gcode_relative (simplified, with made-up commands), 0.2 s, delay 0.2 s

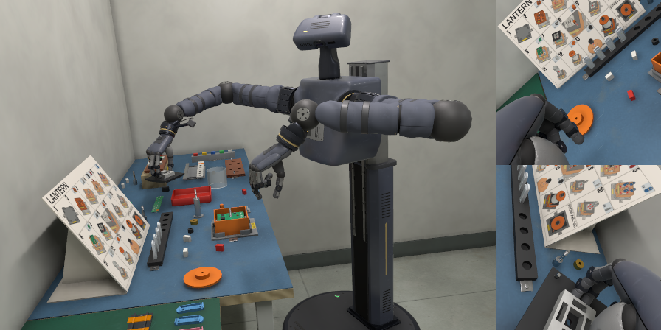R 573 -315 135, 1 -1 -100, 84 54 0, 47, tips 15 15 124, 23 77 125, 6 77 125, -10 43 56, -22 42 51. L 450 291 191, 0 0 -100, -91 42 -1, 15, tips 15 -26 125, 15 -68 125, 6 -43 74, -10 -40 66, -21 -39 60. Base. Camera 904 1241 555, -38 -89 -26, -91 41 -9

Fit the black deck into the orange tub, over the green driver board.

T1 G91 G1 X-11.6 Y37.5 Z0.3 A0.1 B-0.3 C13.3 S32.1
T2 G91 G1 X0.0 Y0.0 Z0.0 A0.0 B0.0 C0.0 S14.3
